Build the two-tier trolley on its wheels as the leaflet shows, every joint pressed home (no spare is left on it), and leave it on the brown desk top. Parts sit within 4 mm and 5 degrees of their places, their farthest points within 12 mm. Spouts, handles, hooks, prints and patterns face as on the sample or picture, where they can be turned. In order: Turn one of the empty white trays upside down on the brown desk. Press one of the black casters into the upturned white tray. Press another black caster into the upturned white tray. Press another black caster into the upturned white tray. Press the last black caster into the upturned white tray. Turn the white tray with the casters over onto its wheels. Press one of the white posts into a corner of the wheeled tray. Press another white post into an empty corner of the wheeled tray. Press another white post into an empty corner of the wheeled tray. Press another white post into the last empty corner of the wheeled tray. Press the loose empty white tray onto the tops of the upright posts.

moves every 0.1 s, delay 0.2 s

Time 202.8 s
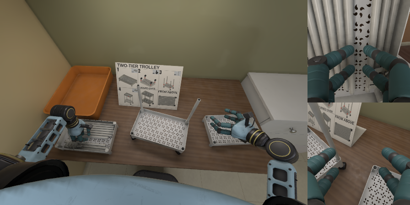C556 R578628313460550577589500546070t519457631i519543631m481543631r481457631e573613200 L402672305499599486492486401013t519514631i519485631m481486631r481514631e400604237 E508556

L500507499
L500504497
L500502494
L499501492m500498501
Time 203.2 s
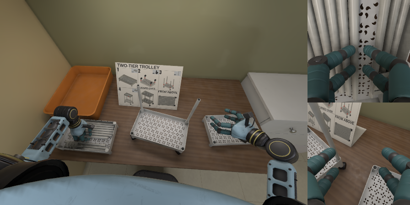C556 R578628313460550577589500546070t519457631i519543631m481543631r481457631e573613200 L402676307499599486492486401011t519514631i519487631m481487631r481514631e401605240 E508556

L499500491i500498501
L499500490i500498501m500498501
L500500490
L500501490
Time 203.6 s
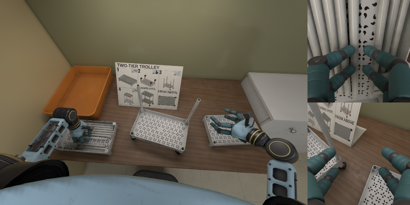C556 R578628313460550577589500546070t519457631i519543631m481543631r481457631e573613200 L402676304499599487492487401011t519514631i519487631m481487631r481514631e401605238 E508556

L499501491
hold
L500500496
L500497497
